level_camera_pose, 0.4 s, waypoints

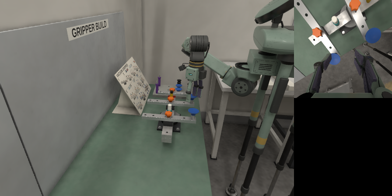R 214 405 819, 0 100 -1, 68 1 73, 66. Base. Camera 644, -1 45 89, 100 1 0
R554601455500600499568501573066 B500500500

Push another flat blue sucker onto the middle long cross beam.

R555608496500600500579500561066
